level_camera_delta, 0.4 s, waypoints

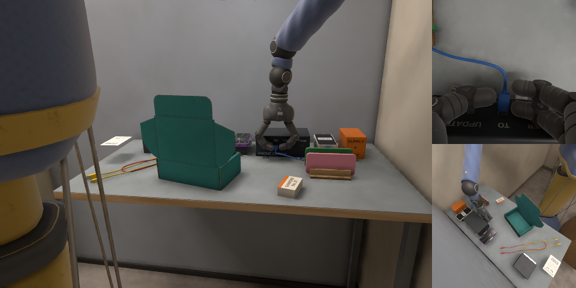R 204 357 1008, -4 100 0, -98 -4 18, 18, tips 0 -22 159, 15 18 159, -15 20 160. Base. Camera 400, -1 31 95, 100 5 0

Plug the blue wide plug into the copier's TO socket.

R500507500499499496509t500496500i500506500m500504500 B500500499
